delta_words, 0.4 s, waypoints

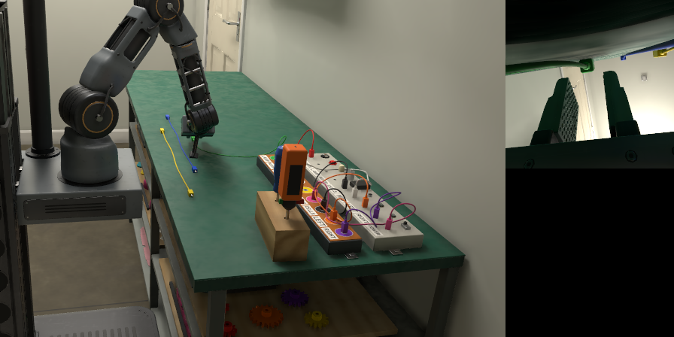R -140 541 1682, -18 51 84, -98 -1 -21, 28. Base. Camera 576, 3 36 93, 100 -8 0

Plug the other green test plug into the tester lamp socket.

R left 2 down 14 away 8 B500500500
